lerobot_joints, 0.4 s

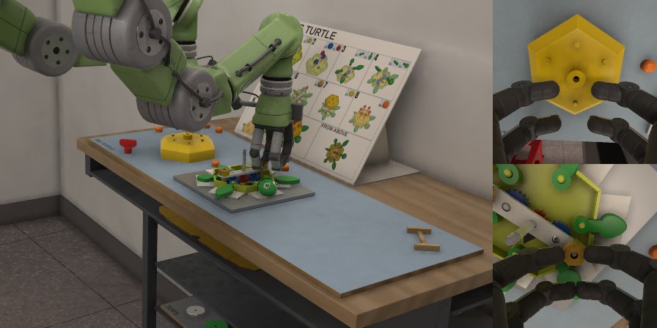R joints -23 19 16 72 129 136 115, 529 -9 42, 0 0 -100, 80 60 0, 15, tips 18 -15 131, 18 15 131, -18 7 127, -18 -6 127. L joints 5 -20 66 63 128 138 -145, 469 232 70, 0 -1 -100, 4 -100 1, 27, tips 19 21 131, 18 -21 131, -18 -20 130, -18 20 130. Torso joints 728. Base. Camera -344 -1142 522, 55 77 -31, 82 -57 5
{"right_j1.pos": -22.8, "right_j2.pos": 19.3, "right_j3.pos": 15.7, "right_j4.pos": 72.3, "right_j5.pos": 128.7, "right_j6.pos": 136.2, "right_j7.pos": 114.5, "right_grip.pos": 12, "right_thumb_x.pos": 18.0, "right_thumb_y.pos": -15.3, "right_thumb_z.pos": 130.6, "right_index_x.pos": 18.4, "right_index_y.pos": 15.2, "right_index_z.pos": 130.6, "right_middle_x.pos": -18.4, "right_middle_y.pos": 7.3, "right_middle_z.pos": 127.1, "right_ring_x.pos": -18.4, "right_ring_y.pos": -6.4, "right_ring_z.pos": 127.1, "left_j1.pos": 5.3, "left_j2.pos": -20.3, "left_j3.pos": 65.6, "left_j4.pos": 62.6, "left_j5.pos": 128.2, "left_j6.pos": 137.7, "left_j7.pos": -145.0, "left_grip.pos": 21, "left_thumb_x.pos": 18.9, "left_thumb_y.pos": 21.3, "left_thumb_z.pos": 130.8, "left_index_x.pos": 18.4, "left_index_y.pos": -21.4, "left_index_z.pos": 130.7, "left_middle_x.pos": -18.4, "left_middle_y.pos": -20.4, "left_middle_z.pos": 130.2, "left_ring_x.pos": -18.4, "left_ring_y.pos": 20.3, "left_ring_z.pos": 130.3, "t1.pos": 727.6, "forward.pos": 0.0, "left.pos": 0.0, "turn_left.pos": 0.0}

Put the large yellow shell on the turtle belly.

{"right_j1.pos": -22.8, "right_j2.pos": 19.0, "right_j3.pos": 15.0, "right_j4.pos": 73.7, "right_j5.pos": 127.9, "right_j6.pos": 137.2, "right_j7.pos": 125.3, "right_grip.pos": 0, "right_thumb_x.pos": 18.0, "right_thumb_y.pos": -10.3, "right_thumb_z.pos": 128.5, "right_index_x.pos": 18.4, "right_index_y.pos": 6.6, "right_index_z.pos": 126.4, "right_middle_x.pos": -18.4, "right_middle_y.pos": 8.3, "right_middle_z.pos": 127.1, "right_ring_x.pos": -18.4, "right_ring_y.pos": -6.4, "right_ring_z.pos": 126.6, "left_j1.pos": 5.3, "left_j2.pos": -20.3, "left_j3.pos": 65.6, "left_j4.pos": 62.5, "left_j5.pos": 128.2, "left_j6.pos": 137.6, "left_j7.pos": -145.0, "left_grip.pos": 21, "left_thumb_x.pos": 18.8, "left_thumb_y.pos": 21.3, "left_thumb_z.pos": 130.8, "left_index_x.pos": 18.4, "left_index_y.pos": -21.3, "left_index_z.pos": 130.6, "left_middle_x.pos": -18.4, "left_middle_y.pos": -20.3, "left_middle_z.pos": 129.9, "left_ring_x.pos": -18.4, "left_ring_y.pos": 20.5, "left_ring_z.pos": 130.3, "t1.pos": 727.6, "forward.pos": 0.1, "left.pos": -0.1, "turn_left.pos": 0.0}
